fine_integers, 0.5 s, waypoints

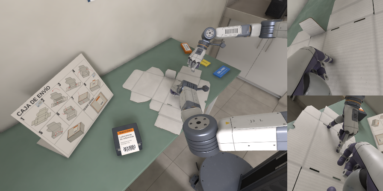R 522 -228 86, 2 11 -99, 8 99 12, 28, tips 16 17 107, 16 77 108, 6 44 74, -10 40 66, -21 39 59. L 531 -29 12, 1 -2 -100, -59 81 -2, 75, tips 14 16 122, 14 -105 124, 6 -44 74, -10 -40 66, -21 -39 60. Base. Camera 376 631 764, 34 -57 -75, -86 -51 0
52224,-22844,8551,1276,31213,1801,2847,1602,1688,10671,1599,7703,10769,631,4368,7440,-964,4010,6597,-2136,3908,5929,53120,-2852,1162,-9739,29847,-279,7460,1446,1550,12159,1447,-10468,12396,602,-4352,7421,-1002,-4005,6643,-2131,-3917,5983,0,0,0

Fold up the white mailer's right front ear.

45311,-25116,3735,3698,31015,1880,2859,1571,1659,10661,1586,7714,10772,629,4309,7472,-967,4012,6612,-2062,3890,5927,52970,-2506,-651,-9739,29847,-279,5988,1578,947,12355,1526,-10545,12393,603,-4351,7411,-1008,-4016,6675,-2109,-3922,5982,-4,-1,0
